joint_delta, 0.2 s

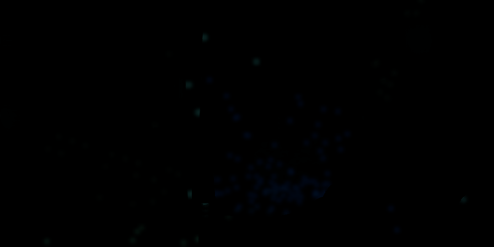R joints 150 11 -105 86 -101 93 -108, 475 -45 1376, 87 -35 -35, -29 -93 23, 0. L joints 75 62 -69 103 -144 61 120, 596 317 1049, 85 16 -50, 52 -40 75, 44. Torso joints 216. Camera 4 650 1900, 51 -40 -76, -63 -78 -2

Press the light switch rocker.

R525469527504531538523501
